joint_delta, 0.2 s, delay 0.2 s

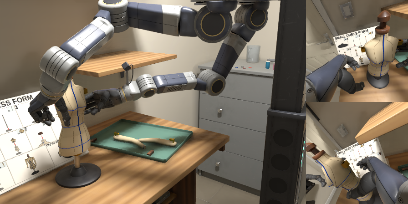R joints -45 36 -17 57 -30 -23 120, 493 339 235, 13 93 -34, 99 -14 0, 88, tips 15 -4 125, 21 98 126, 4 98 125, -12 98 122, -28 98 106. L joints 20 94 111 79 -62 -90 -88, 442 500 254, 4 -37 -93, -99 -13 1, 46, tips 15 -16 124, 24 -77 125, 6 -77 125, -10 -40 66, -22 -39 59. Torso joints 699. Base. Camera -227 1043 560, 51 -81 -30, -85 -52 -3

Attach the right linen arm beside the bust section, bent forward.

R539464476573563478435501t500500500i500500500m500500500r500499500l500500500 L501500500498500500501499t500500500i500500500m500501500r500500500l500500500
